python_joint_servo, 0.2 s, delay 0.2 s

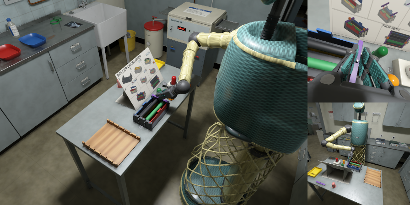R joints 64 38 74 134 8 100 110, 552 -70 104, 72 -12 -68, -16 -99 0, 13. Torso joints 844. Base. Camera 134 951 1105, 30 -65 -70, -91 -42 0
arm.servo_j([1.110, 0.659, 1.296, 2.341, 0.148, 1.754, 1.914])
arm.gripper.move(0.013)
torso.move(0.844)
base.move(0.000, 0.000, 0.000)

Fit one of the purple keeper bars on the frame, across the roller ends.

arm.servo_j([1.109, 0.658, 1.295, 2.341, 0.148, 1.754, 1.914])
arm.gripper.move(0.028)
